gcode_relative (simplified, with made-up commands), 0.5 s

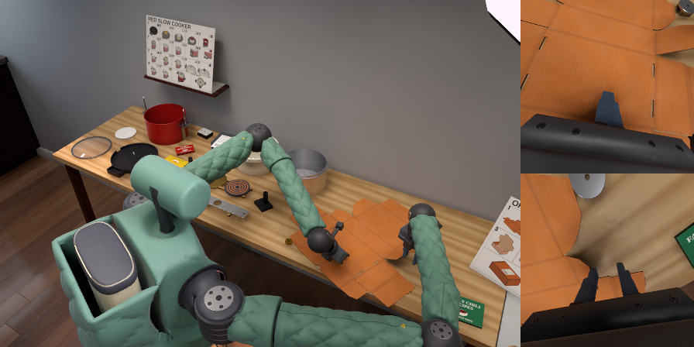R 826 -314 59, 0 -1 -100, -2 -100 1, 34. L 664 -138 18, 62 -1 -78, -2 -100 1, 0. Base. Camera -215 -872 1289, 45 65 -62, 81 -58 -2

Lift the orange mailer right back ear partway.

T1 G91 G1 X0.5 Y6.3 Z5.3 A17.2 B-0.4 C-0.3 S35.8
T2 G91 G1 X0.2 Y0.4 Z-0.1
